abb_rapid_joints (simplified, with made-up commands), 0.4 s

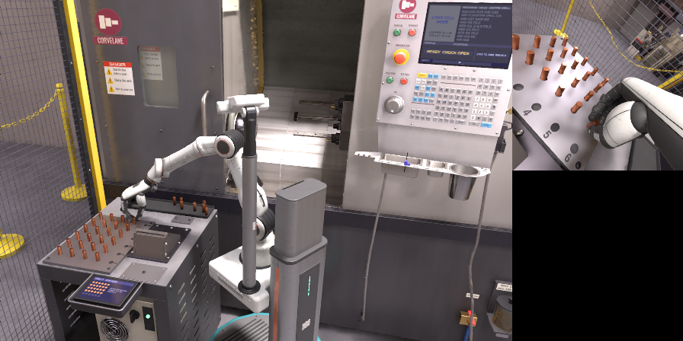R joints -21 16 105 34 33 -72, 612 308 893, 4 5 -100, 63 77 6, 5, tips 22 52 176, 34 79 178, 8 78 178, -14 61 80, -31 59 73. Torso joints 411. Base. Camera -1005 972 1863, 68 -61 -40, -66 -75 1
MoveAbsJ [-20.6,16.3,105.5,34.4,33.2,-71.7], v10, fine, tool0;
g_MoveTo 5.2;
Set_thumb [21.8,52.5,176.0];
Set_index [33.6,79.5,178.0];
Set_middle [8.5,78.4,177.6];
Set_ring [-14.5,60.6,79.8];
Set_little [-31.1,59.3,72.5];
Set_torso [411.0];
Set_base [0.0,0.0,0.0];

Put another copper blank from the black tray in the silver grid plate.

MoveAbsJ [-20.6,15.3,104.5,31.5,35.0,-69.4], v30, fine, tool0;
g_MoveTo 13.0;
Set_thumb [21.7,47.8,176.3];
Set_index [33.8,83.9,178.2];
Set_middle [8.5,81.8,177.7];
Set_ring [-14.8,61.1,79.6];
Set_little [-30.5,59.3,72.5];
